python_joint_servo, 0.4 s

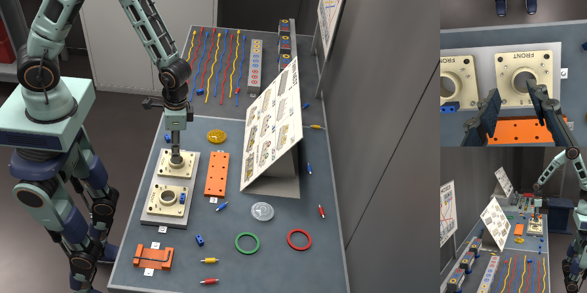R joints -25 27 -32 125 23 35 -35, 406 -26 119, -3 -2 -100, -19 98 -1, 43. Torso joints 452. Base. Camera 589 -889 1001, -4 71 -70, 99 9 4
arm.servo_j([-0.434, 0.480, -0.559, 2.188, 0.402, 0.605, -0.612])
arm.gripper.move(0.043)
torso.move(0.452)
base.move(0.000, 0.000, 0.000)

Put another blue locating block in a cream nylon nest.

arm.servo_j([-0.681, 0.485, -0.497, 2.252, 0.407, 0.554, -0.529])
